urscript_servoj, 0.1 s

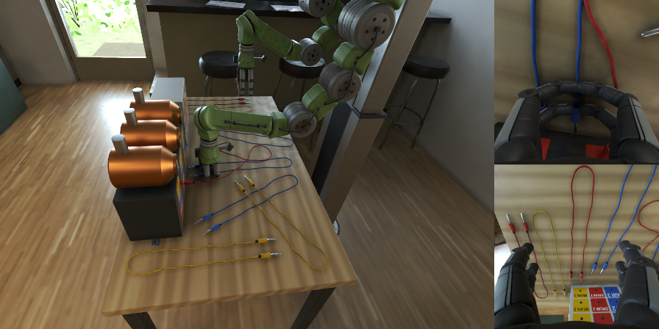R joints -7 -58 95 81 106 163 24, 352 -163 188, 0 0 -100, 0 100 0, 126, tips 18 -74 147, 18 74 147, -18 74 147, -18 -74 147. L joints 3 7 20 73 138 122 58, 526 218 -3, 3 1 -100, -22 98 0, 0, tips 18 6 129, 18 -4 130, -18 -12 129, -18 11 129. Torso joints 744. Base. Camera 515 921 672, -14 -74 -66, -99 13 6
servoj([-0.1267, -1.0153, 1.6571, 1.4158, 1.8574, 2.8492, 0.4134]) # right
rq_move(0) # right
set_thumb([0.018, -0.074, 0.147]) # right
set_index([0.018, 0.074, 0.147]) # right
set_middle([-0.018, 0.074, 0.147]) # right
set_ring([-0.018, -0.074, 0.147]) # right
servoj([0.0443, 0.1287, 0.3435, 1.2778, 2.4058, 2.1251, 1.0165]) # left
rq_move(255) # left
set_thumb([0.018, 0.006, 0.129]) # left
set_index([0.018, -0.004, 0.130]) # left
set_middle([-0.018, -0.012, 0.129]) # left
set_ring([-0.018, 0.011, 0.129]) # left
set_torso([0.744])
set_base([0.000, 0.000, 0.0000])

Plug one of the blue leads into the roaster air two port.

servoj([-0.1269, -1.0164, 1.6569, 1.4172, 1.8574, 2.8492, 0.4135]) # right
servoj([0.0531, 0.1041, 0.3967, 1.3050, 2.3535, 2.2122, 0.9463]) # left
set_thumb([0.019, -0.013, 0.112]) # left
set_index([0.018, 0.025, 0.102]) # left
set_middle([-0.018, 0.017, 0.106]) # left
set_ring([-0.018, -0.018, 0.106]) # left
set_base([0.000, 0.000, -0.0003])
